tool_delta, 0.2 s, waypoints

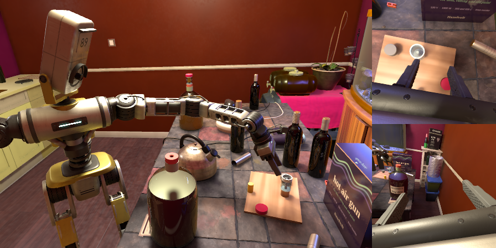R -653 216 531, 95 13 -29, -22 -40 -89, 110. L 329 538 790, 47 87 -18, -37 0 -93, 57. Base. Camera 707, -2 39 92, 100 5 0

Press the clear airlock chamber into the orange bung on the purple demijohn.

L508470530506503491500 B500500500
